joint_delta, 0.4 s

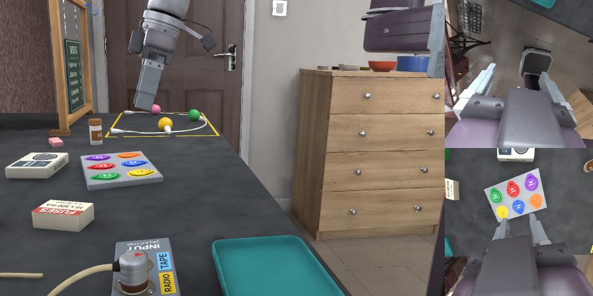R joints -7 58 16 59 -3 32 11, 637 -128 127, 26 0 -96, -3 -100 -1, 44. L joints 18 18 22 117 0 23 -18, 362 288 203, 0 0 -100, 0 -100 0, 94. Torso joints 788. Camera 704 541 207, -30 -92 -24, -95 31 2

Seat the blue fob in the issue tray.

done
